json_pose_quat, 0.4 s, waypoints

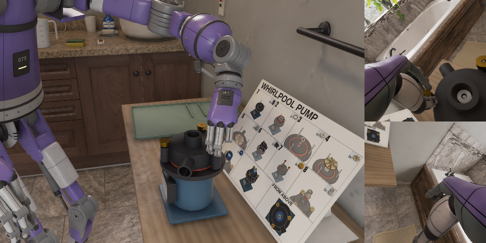R 391 -345 222, 0 0 -100, 100 0 0, 96, tips 15 -12 123, 21 106 124, 4 106 125, -13 107 122. L 608 41 202, 0 0 -100, -26 97 0, 16, tips 24 -31 124, 24 -61 124, 7 -64 126, -10 -43 56. Base. Camera 828 -571 596, -40 80 -45, 89 45 1
{"right": {"position": [0.391, -0.345, 0.222], "rotation": [0.000, 0.707, 0.707, 0.000], "gripper": 0.096, "thumb": [0.015, -0.012, 0.123], "index": [0.021, 0.106, 0.124], "middle": [0.004, 0.106, 0.125], "ring": [-0.013, 0.107, 0.122]}, "left": {"position": [0.608, 0.041, 0.202], "rotation": [0.002, 0.129, -0.992, 0.001], "gripper": 0.016, "thumb": [0.024, -0.031, 0.124], "index": [0.024, -0.061, 0.124], "middle": [0.007, -0.064, 0.126], "ring": [-0.010, -0.043, 0.056]}, "base": [0.000, 0.000, 0.000]}

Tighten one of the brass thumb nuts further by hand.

{"right": {"position": [0.391, -0.344, 0.222]}, "left": {"position": [0.609, 0.043, 0.201], "rotation": [0.000, 0.415, -0.910, 0.000], "gripper": 0.028, "thumb": [0.018, -0.025, 0.124], "index": [0.023, -0.069, 0.124], "middle": [0.006, -0.069, 0.126], "ring": [-0.010, -0.041, 0.061]}}
